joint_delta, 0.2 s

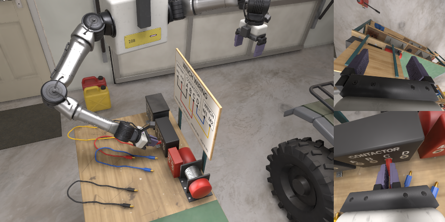R joints 57 50 -94 96 -66 26 -64, 483 -162 65, 15 75 -65, 98 -20 0, 8. L joints 112 37 -92 82 -74 101 -41, 579 225 508, 3 -2 -100, 100 5 3, 94. Torso joints 480. Base. Camera 1231 -549 1026, -63 39 -67, 51 86 1

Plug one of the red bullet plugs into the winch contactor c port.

R504502496502494499505518 L500500500500500500501500
